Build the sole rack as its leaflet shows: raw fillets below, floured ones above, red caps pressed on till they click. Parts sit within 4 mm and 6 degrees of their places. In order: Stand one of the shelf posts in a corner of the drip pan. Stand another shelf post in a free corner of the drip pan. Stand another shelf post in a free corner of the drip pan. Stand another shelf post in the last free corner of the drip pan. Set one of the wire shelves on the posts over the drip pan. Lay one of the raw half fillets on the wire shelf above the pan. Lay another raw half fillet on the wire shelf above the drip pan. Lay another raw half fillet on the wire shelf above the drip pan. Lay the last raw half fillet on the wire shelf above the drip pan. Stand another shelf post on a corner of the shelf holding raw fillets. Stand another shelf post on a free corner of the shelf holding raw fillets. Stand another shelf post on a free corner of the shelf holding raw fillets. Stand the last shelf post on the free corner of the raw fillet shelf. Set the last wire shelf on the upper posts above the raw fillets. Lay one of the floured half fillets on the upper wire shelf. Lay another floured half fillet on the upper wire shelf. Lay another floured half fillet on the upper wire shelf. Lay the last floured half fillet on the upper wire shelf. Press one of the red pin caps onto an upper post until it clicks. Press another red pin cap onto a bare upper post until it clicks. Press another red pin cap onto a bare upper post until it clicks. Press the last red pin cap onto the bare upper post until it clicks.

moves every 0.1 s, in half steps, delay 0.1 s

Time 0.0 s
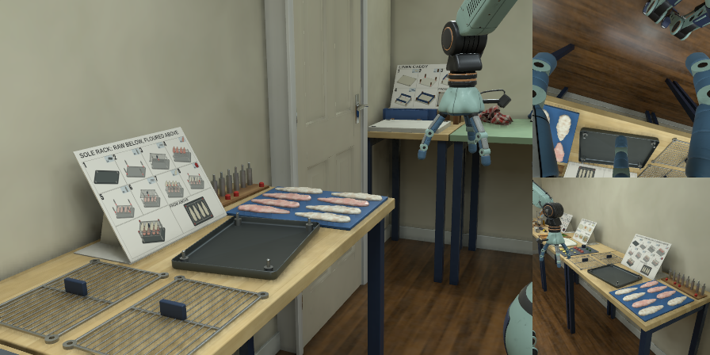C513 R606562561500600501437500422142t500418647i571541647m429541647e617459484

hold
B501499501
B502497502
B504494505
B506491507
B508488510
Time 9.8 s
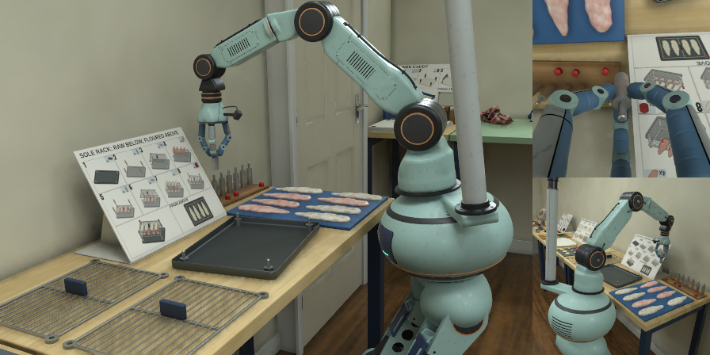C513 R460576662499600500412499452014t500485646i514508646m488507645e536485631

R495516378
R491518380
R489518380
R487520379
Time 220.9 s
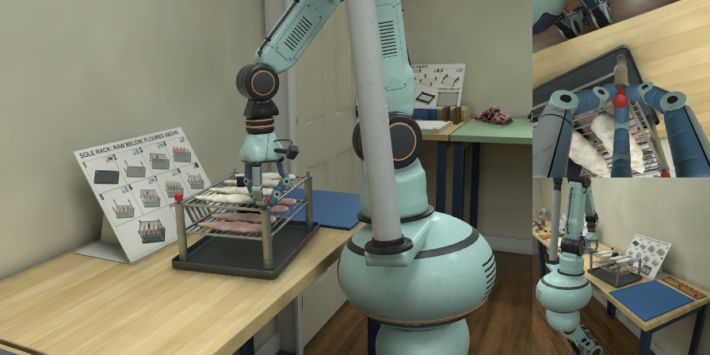C513 R496579540501600500403501476010t500486645i511506645m489507644e556458561

R500488500
R500488500
hold
hold
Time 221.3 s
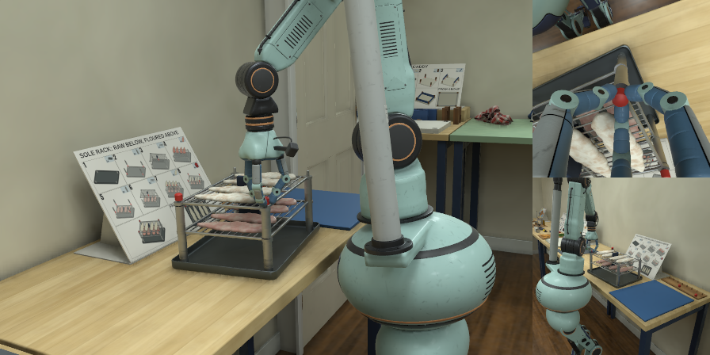C513 R496578540502600500403502476010t500486645i510507645m489507645e557458561

hold
R500504500
R500508500t500521488i476485482m525485482
R500506500t500507496i491495495m509495495
Rt500499500i501500500m499500500
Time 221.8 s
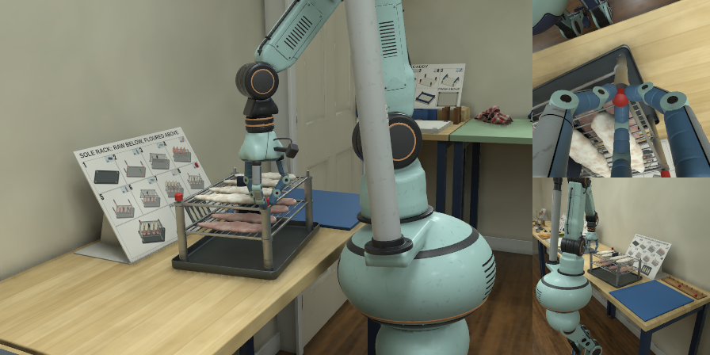C513 R496579540502600500403502476010t500486646i511507645m489507645e557458561

Rt500497500i502502500m497502500
Rt500496500i503502500m496502500
Rt500492500i507504500m493504500
Ri508504501m493504501
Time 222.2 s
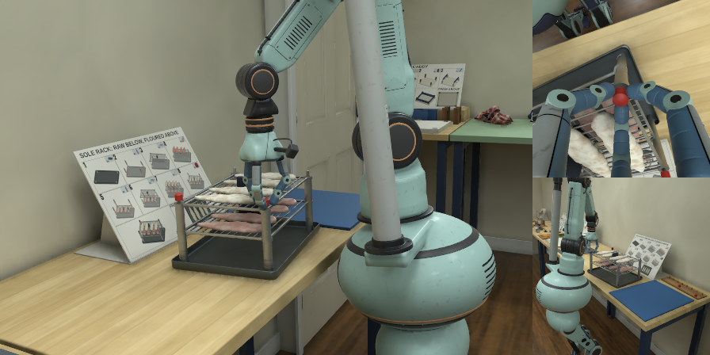C513 R496579540502600500403502476017t500483646i513508645m486509645e557458561

Rt500496501i506503501m495503501
hold
Rm499500501
R500496500
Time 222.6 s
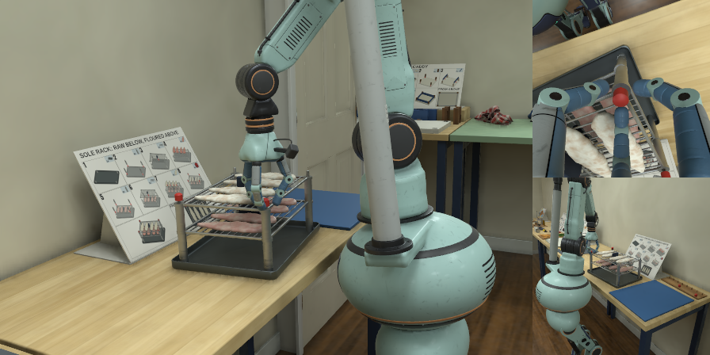C513 R496579540502600500403502476031t500476647i520512646m480512646e557458561

R500474500
R502450499499500503500
R502442499
R501450502
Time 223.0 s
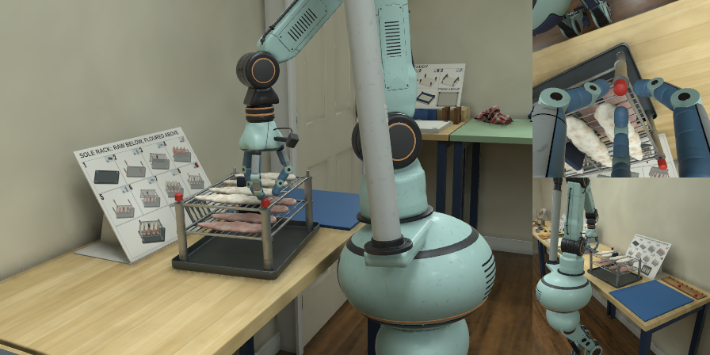C513 R496572540500600500403500476031t500476647i521512646m479512647e562458562

R500470500500500500500
hold
hold
hold
hold
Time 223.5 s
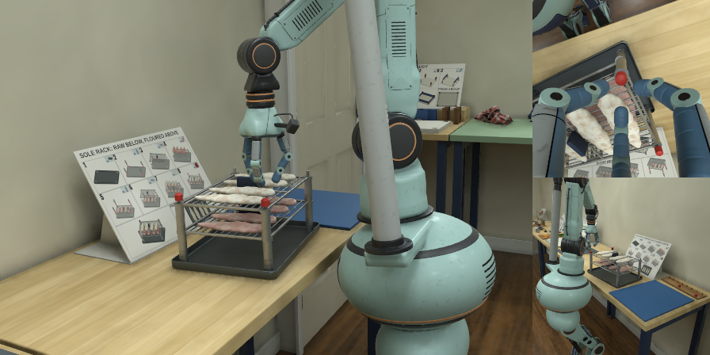C513 R496566540500600500403500476031t500476647i521512646m479512647e567458564

B500497500
B499492500
B499487500
R502498503 B498482500
B498477500
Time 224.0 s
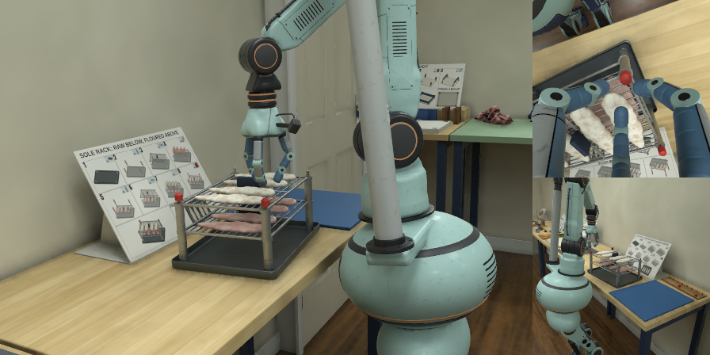C513 R497567542500600500403500476031t500476647i521512646m479512647e568458566

B497473500
B497470500
R501500502 B497467500
B497465500
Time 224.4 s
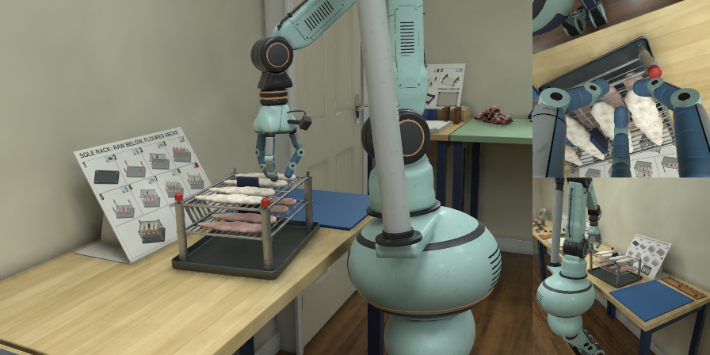C513 R504566552500600500403500476031t500476647i521512646m479512647e575458576

B496465500
B496464500
B497464500
B497466500
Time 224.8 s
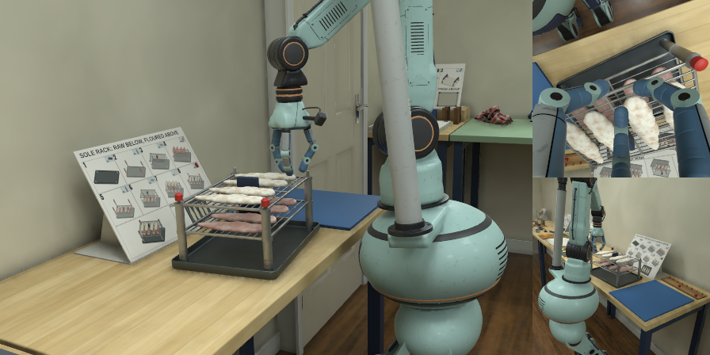C513 R513566564500600500403500476031t500476647i521512646m479512647e584458588

B497468500
B497470500
B497473500
B498478500
